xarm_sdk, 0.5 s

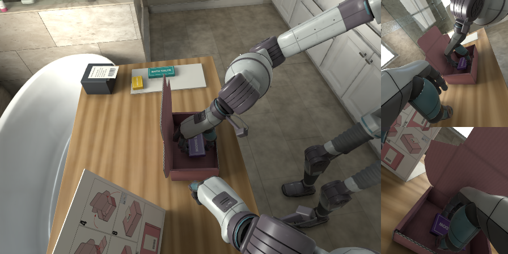R 737 5 58, -1 1 -100, 99 -11 -1, 51, tips 21 21 153, 30 90 155, 6 93 154. L 729 233 144, 7 -13 -99, -49 86 -14, 42, tips 21 -27 153, 30 -89 154, 6 -89 155. Base. Camera 798 406 723, -7 -59 -81, -99 14 -2
right.set_servo_cartesian([737.3, 4.7, 57.7, -179.6, -0.3, 83.5])
right.set_gripper_position(363)
right.move_thumb(21.4, 20.5, 153.4)
right.move_index(30.2, 90.4, 154.9)
right.move_middle(5.9, 92.9, 154.3)
left.set_servo_cartesian([729.3, 232.7, 143.6, -171.7, 0.0, -150.5])
left.set_gripper_position(300)
left.move_thumb(21.4, -26.9, 153.2)
left.move_index(30.2, -89.4, 154.4)
left.move_middle(5.9, -89.3, 154.7)
base.move(0.0, 0.0, 0.0)

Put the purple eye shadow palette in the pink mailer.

right.set_servo_cartesian([738.8, 2.8, 15.7, -179.8, -0.6, 83.7])
right.set_gripper_position(365)
right.move_thumb(21.0, 19.6, 153.4)
right.move_index(30.0, 91.1, 154.8)
right.move_middle(6.0, 93.7, 154.2)
left.set_servo_cartesian([729.2, 232.0, 144.0, -171.7, 0.0, -150.5])
left.move_thumb(21.3, -26.8, 153.2)
left.move_index(30.2, -89.5, 154.4)
left.move_middle(5.9, -89.4, 154.7)
base.move(0.0, -0.1, 0.0)
